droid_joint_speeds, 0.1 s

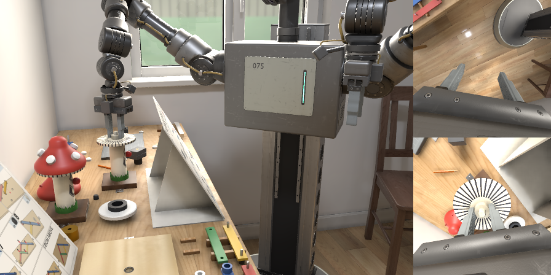R joints -11 128 -3 134 -52 15 135, 327 -467 170, 0 0 -100, -13 99 0, 29. L joints 147 36 -115 130 -69 41 -90, 380 240 314, 0 0 -100, -100 3 0, 72. Torso joints 626. Camera 1247 305 518, -86 -42 -30, -44 90 -1

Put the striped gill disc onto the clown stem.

[-0.07, -0.03, 0.01, -0.01, 0.02, -0.07, 0.00, 1.00, 0.00, 0.00, 0.00, 0.00, 0.00, 0.00, 0.00, 0.35, 0.000]
